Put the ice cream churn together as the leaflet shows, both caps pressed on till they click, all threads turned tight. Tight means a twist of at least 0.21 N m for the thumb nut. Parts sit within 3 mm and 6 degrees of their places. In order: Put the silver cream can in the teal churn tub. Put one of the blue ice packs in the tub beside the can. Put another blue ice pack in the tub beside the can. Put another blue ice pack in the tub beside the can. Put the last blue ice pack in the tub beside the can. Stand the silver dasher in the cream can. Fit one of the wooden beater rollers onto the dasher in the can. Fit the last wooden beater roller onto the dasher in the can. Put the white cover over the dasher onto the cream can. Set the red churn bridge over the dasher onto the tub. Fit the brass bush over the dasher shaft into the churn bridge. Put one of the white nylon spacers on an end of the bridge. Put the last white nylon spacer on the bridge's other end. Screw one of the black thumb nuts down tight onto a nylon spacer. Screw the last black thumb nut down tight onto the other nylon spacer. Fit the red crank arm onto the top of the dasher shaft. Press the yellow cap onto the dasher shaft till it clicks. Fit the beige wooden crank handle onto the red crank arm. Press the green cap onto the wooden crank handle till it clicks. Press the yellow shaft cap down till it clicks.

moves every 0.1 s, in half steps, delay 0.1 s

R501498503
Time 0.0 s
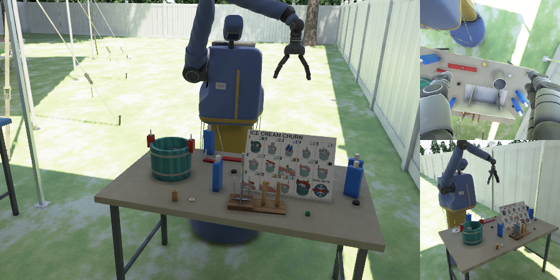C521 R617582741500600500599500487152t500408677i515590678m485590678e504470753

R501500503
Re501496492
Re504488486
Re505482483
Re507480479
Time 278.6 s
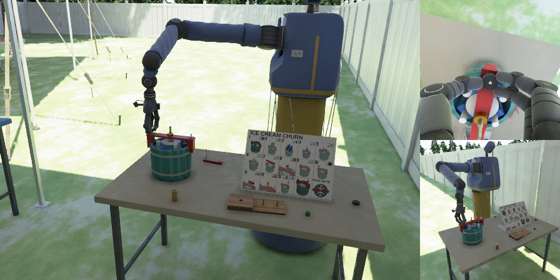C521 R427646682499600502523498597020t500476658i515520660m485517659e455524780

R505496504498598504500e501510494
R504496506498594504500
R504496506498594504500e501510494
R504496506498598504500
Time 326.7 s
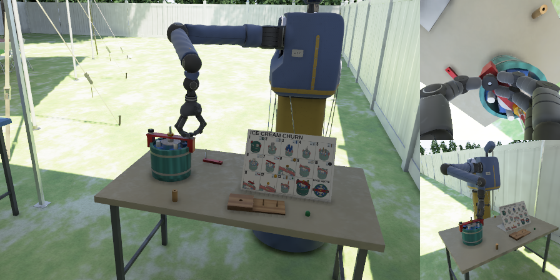C521 R479646667499600503413501451026t500473659i515523660m485521660e458529766

R501496503501406498500t500496500m500507500e502486495
R503496503502400496500t500498500
R504496502502400496500t500501500
R502498501502400496500e503492493
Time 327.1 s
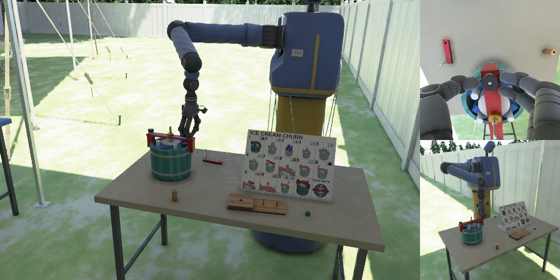C521 R479646667499600503464502407036t500469659i515528660m485528661e458526765

R502496501502398496500
R504496502502398496500
R503496503502398496500e502488495
R501496503502398496500
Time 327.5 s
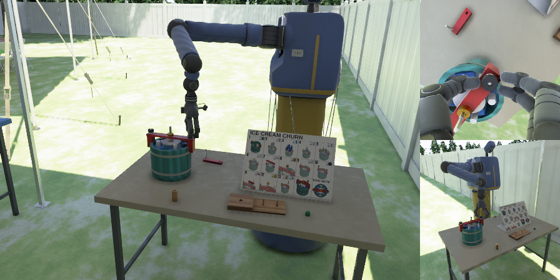C521 R479646667499600503536503407035t500470659i515528660m485528661e459524765

R502496501501400498500
R504498502501400498500e503490493
R504496502502398496500
R502496501502400496500
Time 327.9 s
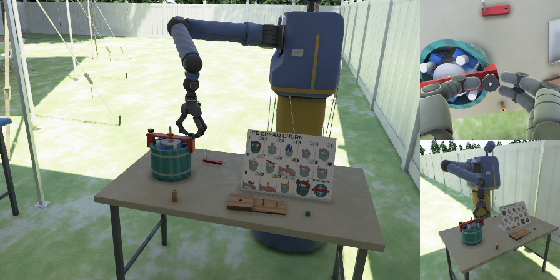C521 R479646667499600503590502456035t500470659i515528660m485528661e459521764

R502496501502406496500
R504496502502408496500
R504496502502404496500
R504496502499400497500e503486497
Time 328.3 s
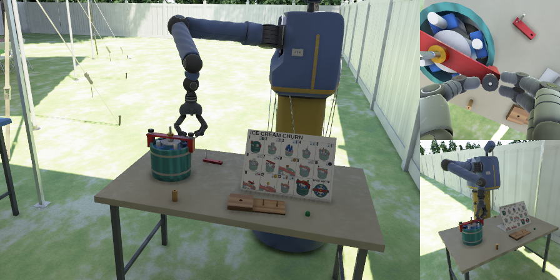C521 R479646667499600503597500524035t500470659i515528660m485528661e460519763

R502496501499398497500
R501496503502398496500
R501496503502398496500e505488489
R504496502502398496500
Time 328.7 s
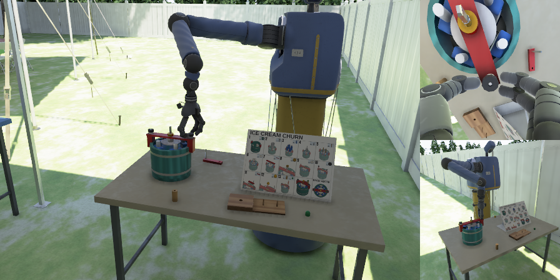C521 R479646667499600503555498583035t500470659i515528660m485528661e460516762

R504496502501400498500
R504496502501398498500e507486490
R504496502502400496500
R504496502502400496500e509478489
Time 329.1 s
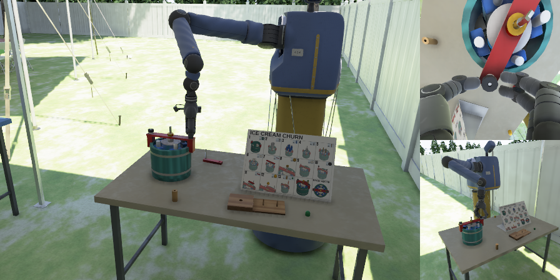C521 R479646667499600503484497599035t500470659i515528660m485528661e461512761

R502496501502400496500
R502496501502398496500
R502496501502400496500e507484488
R503498503502400496500
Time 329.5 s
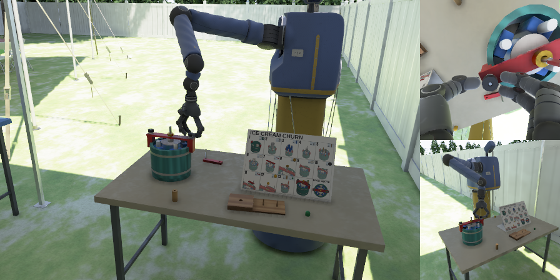C521 R479646667499600503422497563035t500470659i515528660m485528661e463507759

R504496502500398496500e510478487
R502496501500400496500
R502496501501400498500
R502496501501430498500
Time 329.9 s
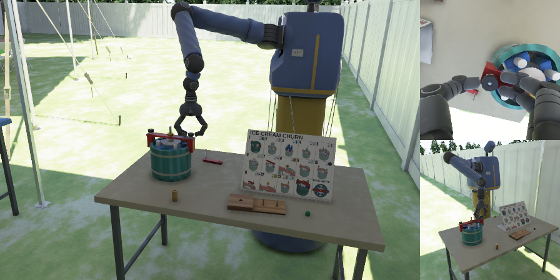C521 R479646667499600503400500494035t500470659i515528660m485528661e465502757

R504496502500468500500
hold
R501496503500500500500
hold
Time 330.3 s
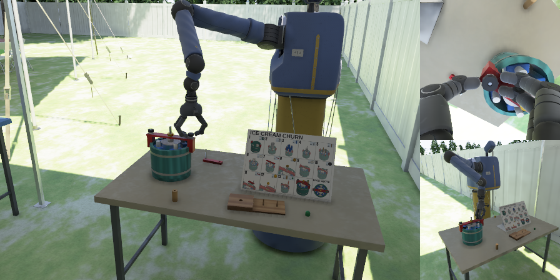C521 R479646667499600503404500471035t500470659i515528660m485528661e466500756

Rt500502500i500498500m500498500
R505496502t500506500i500495500m500494500
R507496505e495514502
Ri500495500m500494500e490524507
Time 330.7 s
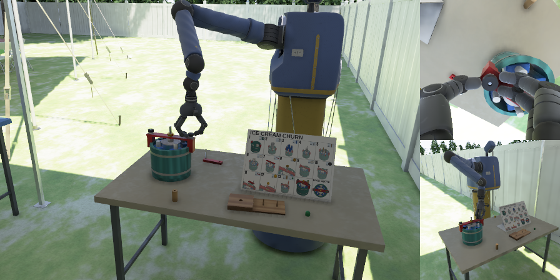C521 R479646667499600503404500471029t500474659i515525660m485525661e466500756

R502498505500502500500t500498500i500495500m500494500
R503498503i500500501m500494500e493520506
R504496502500502500500i500501500m500498500e491528505
R505498502499528502500t500503498i500498499m500498498e487540510
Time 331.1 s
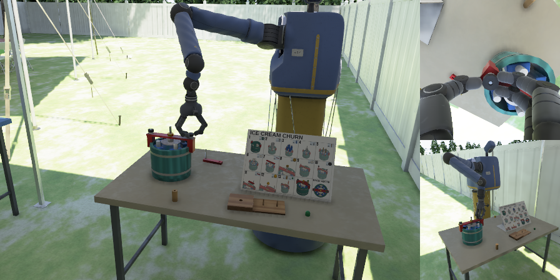C521 R479646668499600503404500472025t500473659i515522660m485519661e464503758

R505498502499564502500t500507497i500494498m500496497
R504496502498590504500t500510496i500492497m500492496
R504496502498598504500
R504496502498602504500t500508497i500491497m500493497
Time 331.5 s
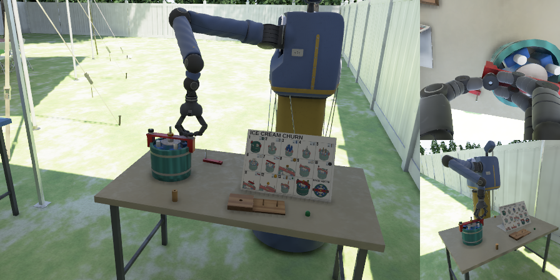C521 R479646668499600503402499519021t500476658i515521660m485518660e462509761

R503496503498602504500t500508497e497518503
R503496503498600504500
R503496503498600504500
R501496503498600504500
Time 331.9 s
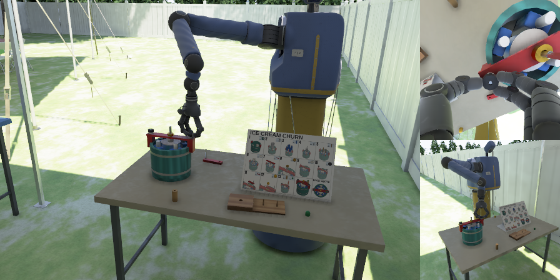C521 R480646668499600503440497580020t500476658i515521660m485517660e461513762

R500496504498602504500e497518503
R502496505498602504500
R502496505500600504500
R502498505501602503500
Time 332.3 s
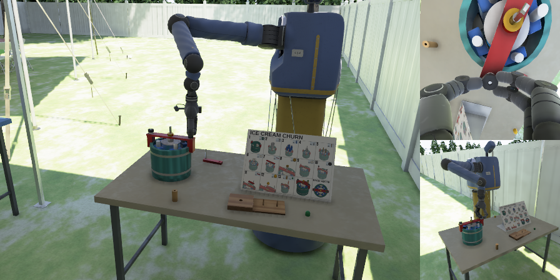C521 R480646667499600502510498599020t500475658i515520660m485516659e460517763

R501498507498600504500e497516501
R501496507498596504500e500502500
R503496508498594504500t500510496i500493496m500496499
R503496508498596504500e498514499
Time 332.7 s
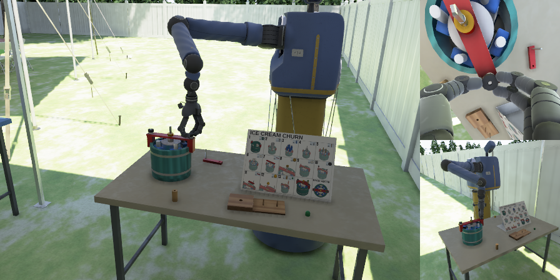C521 R480646667499600503572499569020t500475659i515520660m485516659e459519764

R503498508499600502500
R501498507499600502500
R503498508498600504500e499514502
R503498508498602504500
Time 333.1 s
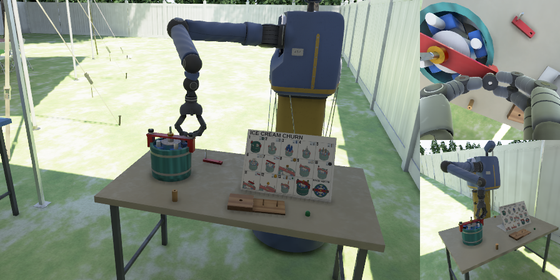C521 R479646667499600503600500503020t500475659i515520660m485517660e459522765

R503496508498600504500
R505498509498600504500
R506498507500600504500e498516499
R506498507500602504500e499514497
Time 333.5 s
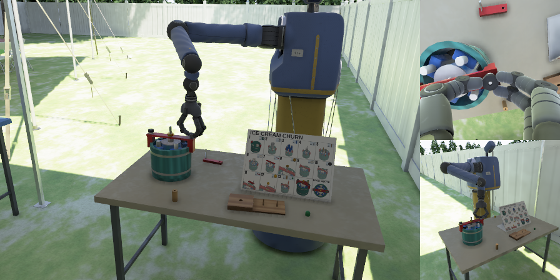C521 R479646667499600502576502435020t500476659i515520660m485517660e458525766

R507498505498600504500e500512500
R507498505498600504500e500512500
R507496505498600504500e501514498
R507496503498600504500e499514497
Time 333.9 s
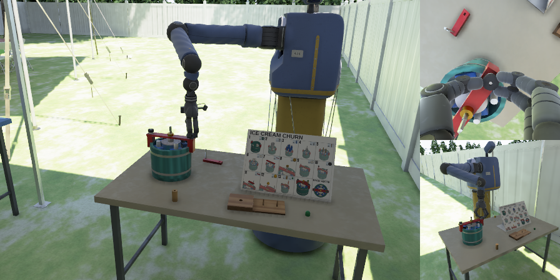C521 R479646668499600503513503401020t500476659i515521660m485517660e458527766

R507498503498600504500e501518498
R507498503498602504500e502514495
R506496501498602504500e502520496
R506496501498600504500
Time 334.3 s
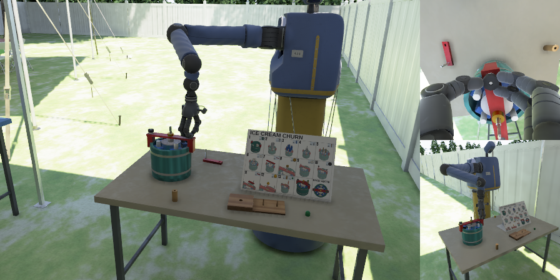C521 R479646668499600503443502418020t500477659i515521660m485518660e458530767

R504498500499582502500
R504498500499544502500
hold
hold
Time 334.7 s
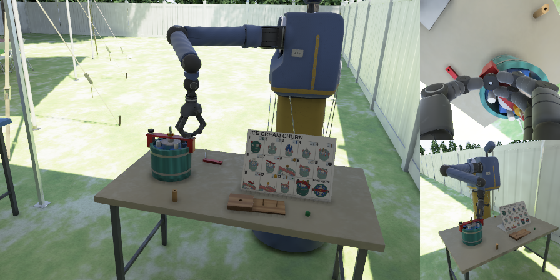C521 R479646668499600503412500453020t500477658i515521660m485518660e457532767

R503496497t500507496i500492497m500496498
R505496493t500503499i500497499m500498500e505484485
R505496493500498500500t500499500i500501500m500501500e507476484
R505496493500490500500t500498500i500502500m500502500e506482487
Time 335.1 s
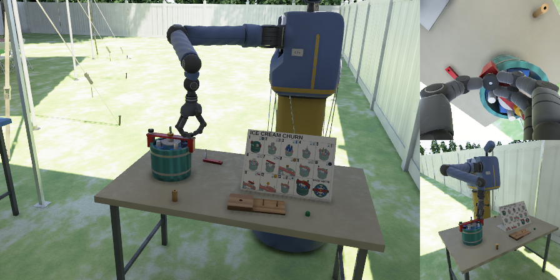C521 R479646668499600503412500453021t500476659i515521660m485518661e458531767

R504498495501456498500t500498500i500504500m500503500e505490489
R504496495502420496500t500497500i500505500m500505500
R505496498502402496500t500494500i500505500m500510500
R503498503502398496500e502490495
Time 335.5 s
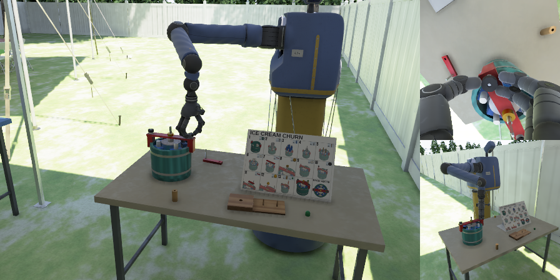C521 R480647667499600503436502424029t500472659i515526660m485522660e458527765

R501494503502398496500t500498500m500505500
R502494501501400498500t500501500
R503496503501400498500t500502500e502490495
R504496502502398496500
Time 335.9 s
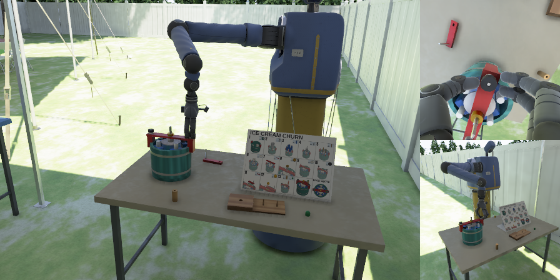C521 R480646667499600503504503400037t500469659i515528660m485529660e459525764

R502496501502400496500
R502498501502400496500e503490493
R502496501502400496500
R504496502502402496500e504488491
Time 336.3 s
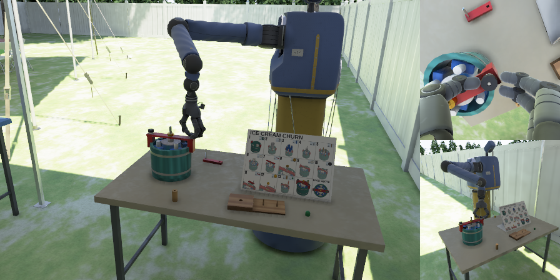C521 R479646667499600503570503429036t500470659i515528660m485529660e459522764

R504496502501404498500
R504496502501406498500
R504496502502402496500
R502498501502400496500
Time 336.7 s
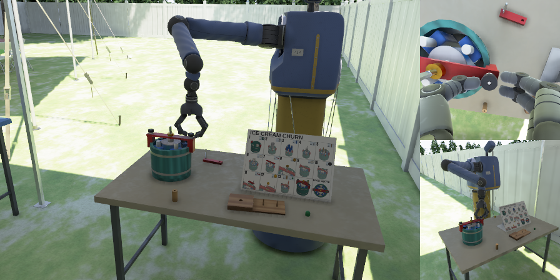C521 R480646667499600503600501491036t500470659i515528660m485529660e460519763

R502496501502400496500
R504496502502400496500e505486493
R504496502500400496500
R501496503499400497500
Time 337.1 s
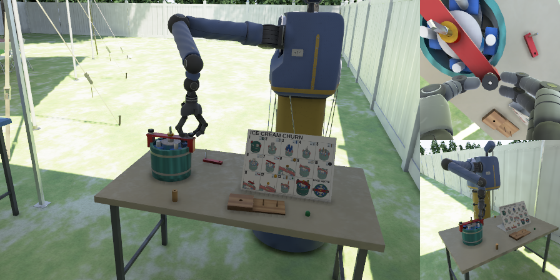C521 R480647667499600503579499561036t500470659i515528660m485529660e460517762

R501494503501400498500e504486491
R504496502502400496500
R504496500502400496500e508480486
R504498502502400496500
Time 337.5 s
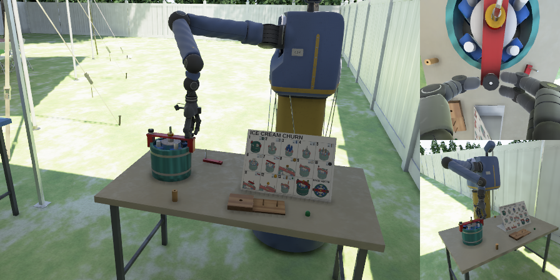C521 R480646667500600503518497598036t500470659i515528660m485529660e461513761

R502496501501398498500
R501496503501398498500e507484490
R503496503502400496500
R504496502502400496500e508482486
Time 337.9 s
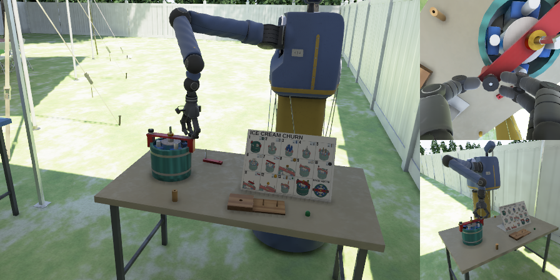C521 R479647667499600503447497585036t500470659i515528660m485529660e463509760

R502496501502400496500
R502496501502400496500e510478487
R502498501500398496500
R504496502500398496500
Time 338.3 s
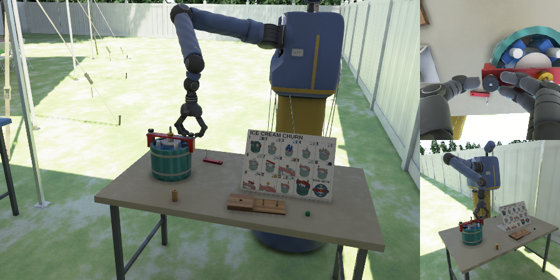C521 R479647667499600503404498527036t500470659i515528660m485529660e464504757

R503496503501404498500e512480483
R502494501501434498500
R502496501500472500500
R502498501500494500500
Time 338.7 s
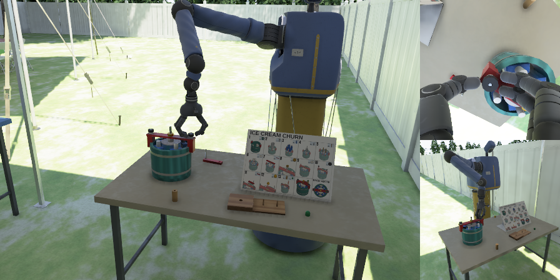C521 R480646667499600503404500471036t500470659i515528660m485529660e466499755

hold
hold
R505496504t500502500i500497500m500497500
R506496507500502500500t500505500i500495500m500495500e492518508
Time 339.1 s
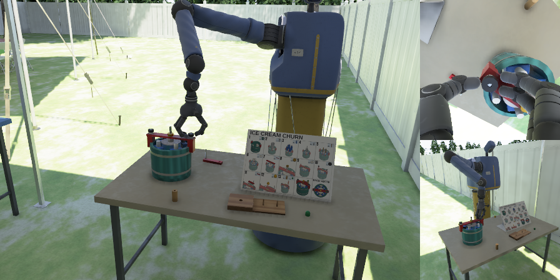C521 R479647667499600503405500470035t500470659i515528660m485529660e466500755

Ri500495500m500495500e489526510
R502496505t500504500i500495500m500495500e490528509
Ri500495500m500495500e491526505
R504498502500508500500t500503500i500495500m500495500e491528505
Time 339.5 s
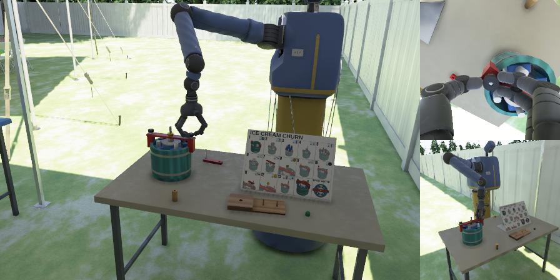C521 R480646668499600503404500471025t500475659i515522660m485523660e465503758

R504498502499542502500t500498500i500500499m500495500e490532509
R503498503498576504500t500500499i500498499m500498499
R503498503498596504500t500504497i500495498m500496497
R504496502498600504500t500508496i500492497m500494496
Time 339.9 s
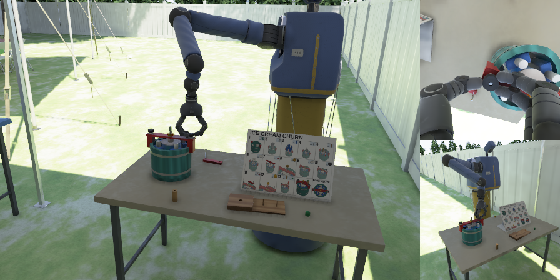C521 R480647668499600503400499507023t500475659i515521660m485520661e463508760

R504496502498602504500t500508496m500494496
R503496503498602504500t500509496i500492496m500493497e496522500
R503496503498602504500
R503494503498602504500i500492497
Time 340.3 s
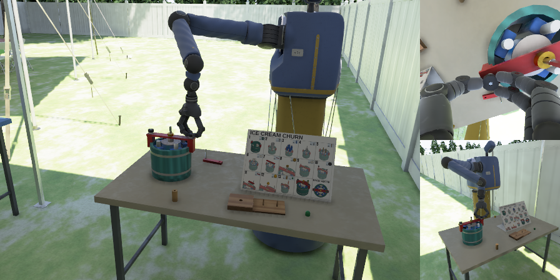C521 R480647668499600503431498573020t500477658i515520660m485518659e461513762

R503496503498600504500e497520501
R503496503498602504500
R505494504500602504500
R504496506500600504500e497518501
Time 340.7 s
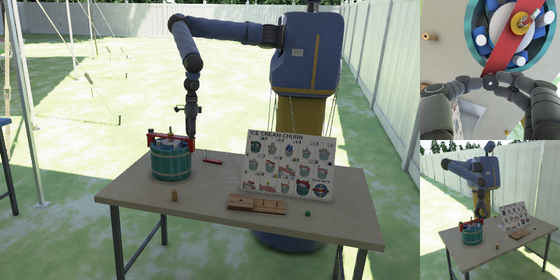C521 R480647667499600503499497600020t500476658i515519660m485518659e460517763

R504496506498600504500
R504496506498600504500
R504496506498596504500e501504498
R505496504498594504500
